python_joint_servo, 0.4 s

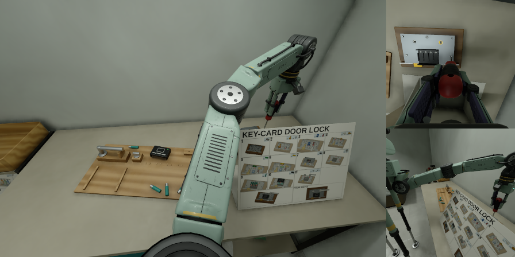R joints 16 108 92 44 -104 -101 -67, 749 -416 983, 1 0 -100, 12 -99 1, 30. Torso joints 618. Base. Camera 239 -9 1355, 74 -8 -66, -10 -99 0
arm.servo_j([0.271, 1.884, 1.599, 0.768, -1.809, -1.768, -1.177])
arm.gripper.move(0.030)
torso.move(0.618)
base.move(0.000, 0.000, 0.000)

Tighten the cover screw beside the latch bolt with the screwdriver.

arm.servo_j([0.272, 1.860, 1.547, 0.758, -1.755, -1.794, -0.175])
arm.gripper.move(0.021)
